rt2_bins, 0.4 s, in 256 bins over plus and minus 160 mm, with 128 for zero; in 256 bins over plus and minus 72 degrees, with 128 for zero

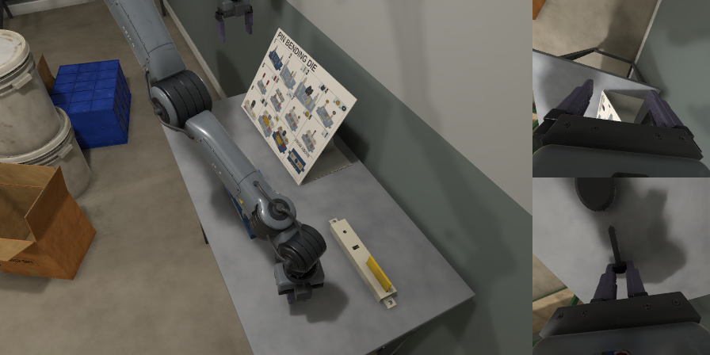R 408 -627 31, 1 -2 -100, 98 20 0, 21. L 220 220 213, 0 0 -100, 84 54 0, 94. Base. Camera 349 -947 818, -2 65 -76, 100 2 -1

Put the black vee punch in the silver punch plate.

0 124 137 161 110 124 150 223 128 128 128 128 128 128 0 128 128 128
